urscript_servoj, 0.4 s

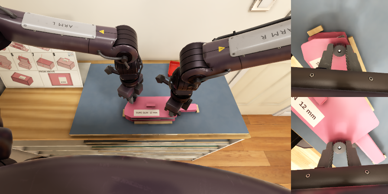R joints 121 21 -128 121 -54 12 -57, 384 -85 83, 0 0 -100, 87 -49 0, 24. L joints 106 29 -113 110 -71 8 57, 429 95 82, 0 0 -100, 92 -39 0, 24. Torso joints 748. Base. Camera 125 7 585, 53 5 -84, 10 -99 0
servoj([2.1115, 0.3746, -2.2339, 2.1043, -0.9457, 0.2177, -1.0014]) # right
rq_move(200) # right
servoj([1.8553, 0.4981, -1.9780, 1.9212, -1.2331, 0.1384, 0.9912]) # left
rq_move(200) # left
set_torso([0.748])
set_base([0.000, 0.000, 0.0000])

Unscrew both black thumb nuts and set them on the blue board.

servoj([2.1259, 0.3611, -2.2516, 2.1037, -0.9259, 0.2255, -1.9245]) # right
rq_move(255) # right
servoj([1.8376, 0.5011, -1.9622, 1.9155, -1.2467, 0.1283, 1.9143]) # left
rq_move(255) # left
